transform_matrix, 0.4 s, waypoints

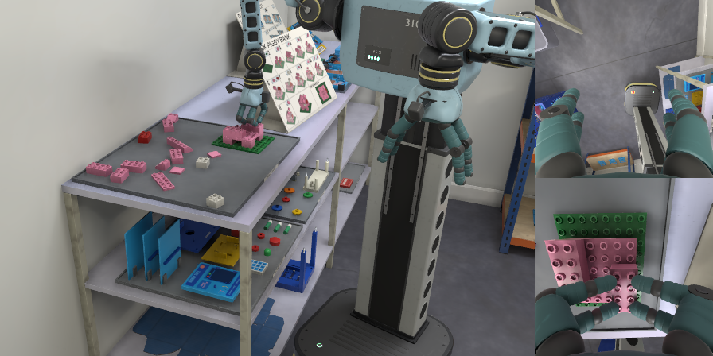R 11 -489 50, 1 -3 -100, -98 -22 0, 15, tips 19 -15 107, 19 16 107, -19 15 107, -19 -14 107. L 505 240 326, 0 0 -100, 0 -100 0, 112, tips 19 66 131, 19 -66 131, -19 -66 131, -19 66 131. Base. Camera 1358 523 728, -73 -51 -45, -58 81 2
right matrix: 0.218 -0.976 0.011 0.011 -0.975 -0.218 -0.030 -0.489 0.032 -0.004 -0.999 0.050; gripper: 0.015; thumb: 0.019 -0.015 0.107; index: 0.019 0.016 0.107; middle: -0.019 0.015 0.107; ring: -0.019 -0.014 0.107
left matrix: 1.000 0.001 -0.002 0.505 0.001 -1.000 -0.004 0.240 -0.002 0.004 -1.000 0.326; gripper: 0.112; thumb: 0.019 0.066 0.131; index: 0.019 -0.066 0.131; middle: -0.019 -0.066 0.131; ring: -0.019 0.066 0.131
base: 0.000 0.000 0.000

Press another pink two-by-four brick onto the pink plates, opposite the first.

right matrix: 0.223 -0.975 0.011 0.012 -0.975 -0.223 -0.014 -0.489 0.016 -0.007 -1.000 0.059; gripper: 0.016; thumb: 0.019 -0.016 0.107; index: 0.019 0.017 0.107; middle: -0.019 0.016 0.107; ring: -0.019 -0.015 0.107
left matrix: 1.000 0.001 -0.001 0.505 0.001 -1.000 0.000 0.235 -0.001 0.000 -1.000 0.328
